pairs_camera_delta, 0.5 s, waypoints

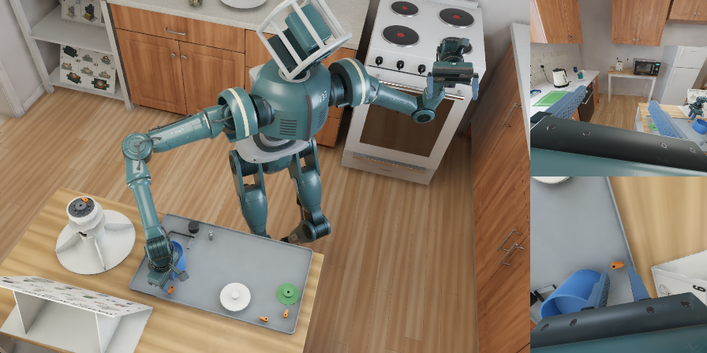R -310 340 1447, -2 65 76, -36 70 -62, 33. L 543 -239 1315, -22 78 -59, -96 -9 25, 110. Base. Camera 1394, 4 -65 -76

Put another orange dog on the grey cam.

R: position x=-4 y=+24 z=+35 rotation rx=+0.7 ry=-3.0 rz=-1.1 | L: position x=+0 y=+0 z=+0 | base forward=+0 left=+0 turn_left=+0.0
